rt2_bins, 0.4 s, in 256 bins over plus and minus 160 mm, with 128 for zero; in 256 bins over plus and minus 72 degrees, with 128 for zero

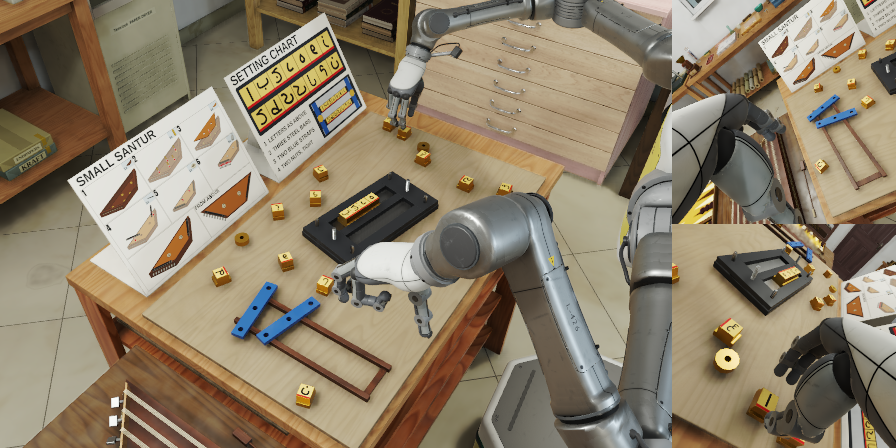R 699 -211 892, 0 0 -100, 9 100 0, 40, tips 14 22 134, 26 79 136, 7 79 135, -11 44 71. L 380 557 1154, 0 0 -100, -100 0 0, 104, tips 9 10 133, 26 -112 135, 6 -113 135, -11 -43 72. Base. Camera 163 1063 1843, 36 -62 -70, -86 -50 0

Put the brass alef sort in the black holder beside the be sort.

0 128 128 121 128 128 128 165 128 130 128 128 127 128 128 127 128 128 128 128 128 128 128 128 128 128 0 128 128 128 128 128 128 128 128 128 128 128 128 128 128 128
